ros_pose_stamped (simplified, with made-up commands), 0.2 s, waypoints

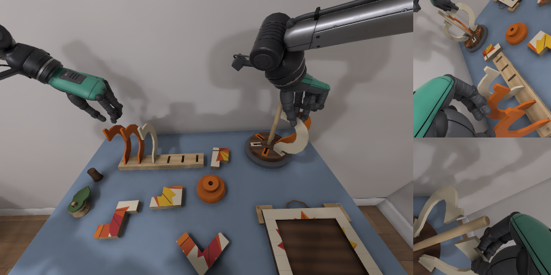R 553 -131 170, -14 -24 -96, 72 -69 7, 0, tips 16 40 123, 24 54 125, 6 53 125, -10 43 56, -22 42 51. L 485 375 181, 19 4 -98, -20 98 0, 19, tips 15 -30 125, 23 -64 125, 7 -64 125, -10 -40 66, -21 -39 60. Base. Head 12 28. Camera 200 19 411, 72 18 -67, 20 -98 -5
right_pose: {position: {x: 0.5526, y: -0.1309, z: 0.1704}, orientation: {x: 0.913, y: 0.383, z: -0.112, w: 0.084}}
right_gripper: {position: 0.0000}
right_thumb: {thumb_x: 0.0156, thumb_y: 0.0398, thumb_z: 0.1235}
right_index: {index_x: 0.0242, index_y: 0.0542, index_z: 0.1253}
right_middle: {middle_x: 0.0057, middle_y: 0.0533, middle_z: 0.1249}
right_ring: {ring_x: -0.0101, ring_y: 0.0433, ring_z: 0.0557}
right_little: {little_x: -0.0219, little_y: 0.0417, little_z: 0.0509}
left_pose: {position: {x: 0.4854, y: 0.3750, z: 0.1814}, orientation: {x: -0.099, y: 0.990, z: 0.011, w: 0.097}}
left_gripper: {position: 0.0190}
left_thumb: {thumb_x: 0.0147, thumb_y: -0.0296, thumb_z: 0.1246}
left_index: {index_x: 0.0234, index_y: -0.0636, index_z: 0.1252}
left_middle: {middle_x: 0.0066, middle_y: -0.0635, middle_z: 0.1251}
left_ring: {ring_x: -0.0096, ring_y: -0.0398, ring_z: 0.0661}
left_little: {little_x: -0.0214, little_y: -0.0390, little_z: 0.0595}
base: {forward: 0.0000, left: 0.0000, turn_left: 0.000}
head: {pan: 0.209, tilt: 0.490}

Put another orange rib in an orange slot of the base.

right_pose: {position: {x: 0.5517, y: -0.1328, z: 0.1617}, orientation: {x: 0.914, y: 0.384, z: -0.106, w: 0.075}}
right_thumb: {thumb_x: 0.0214, thumb_y: 0.0849, thumb_z: 0.0925}
right_index: {index_x: 0.0174, index_y: 0.0274, index_z: 0.1102}
right_middle: {middle_x: 0.0044, middle_y: 0.0297, middle_z: 0.1089}
right_ring: {ring_x: -0.0104, ring_y: 0.0427, ring_z: 0.0557}
right_little: {little_x: -0.0215, little_y: 0.0417, little_z: 0.0509}
left_pose: {position: {x: 0.4854, y: 0.3763, z: 0.1638}, orientation: {x: -0.099, y: 0.990, z: 0.011, w: 0.096}}
left_gripper: {position: 0.0193}
left_thumb: {thumb_x: 0.0148, thumb_y: -0.0293, thumb_z: 0.1243}
left_index: {index_x: 0.0234, index_y: -0.0638, index_z: 0.1253}
left_middle: {middle_x: 0.0068, middle_y: -0.0637, middle_z: 0.1255}
left_ring: {ring_x: -0.0096, ring_y: -0.0397, ring_z: 0.0662}
left_little: {little_x: -0.0213, little_y: -0.0390, little_z: 0.0596}
base: {forward: -0.0002, left: 0.0001, turn_left: 0.000}
